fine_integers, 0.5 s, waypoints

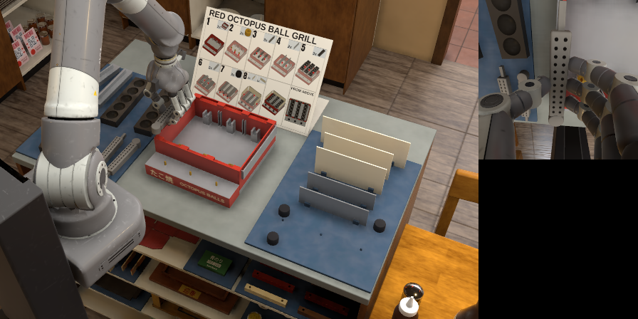R 538 233 988, -1 6 -100, 21 -98 -6, 18, tips 0 -22 175, 30 20 177, 0 20 178, -30 20 177. Base. Camera -349 -769 2146, 53 45 -72, 63 -77 -1
53771,23259,98765,-30646,-3295,80,1821,0,-2157,17457,3035,1994,17740,0,1994,17768,-3034,2001,17742,0,0,0

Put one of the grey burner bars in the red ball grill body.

57758,18921,94657,-30653,-2993,120,366,0,-96,16594,3034,867,17316,0,767,17324,-3034,820,17317,-2,0,1
